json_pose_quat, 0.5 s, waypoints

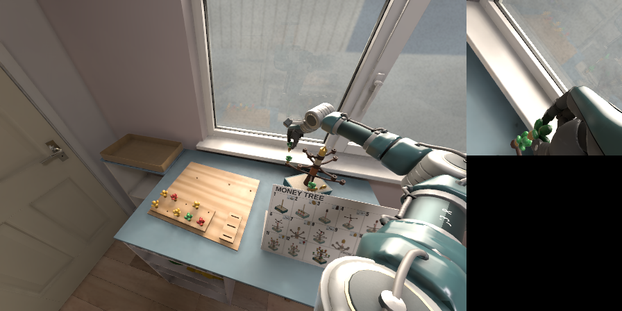R 508 -587 1177, -1 -2 -100, 92 -40 -1, 9, tips 15 31 124, 15 66 125, 7 44 63, -10 43 56, -22 42 51. Base. Head -30 40. Camera 126 -50 1616, 66 -38 -64, -50 -87 0
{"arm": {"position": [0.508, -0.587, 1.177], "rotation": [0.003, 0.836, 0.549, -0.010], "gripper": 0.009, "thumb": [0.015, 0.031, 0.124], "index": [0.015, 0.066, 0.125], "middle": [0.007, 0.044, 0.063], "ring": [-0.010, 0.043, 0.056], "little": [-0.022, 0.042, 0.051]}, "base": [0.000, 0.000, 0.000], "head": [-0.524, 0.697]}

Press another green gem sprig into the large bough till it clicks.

{"arm": {"position": [0.478, -0.731, 1.178], "rotation": [0.004, 0.928, 0.372, -0.017], "gripper": 0.000, "thumb": [0.017, 0.046, 0.119], "index": [0.018, 0.050, 0.120], "little": [-0.021, 0.041, 0.052]}}
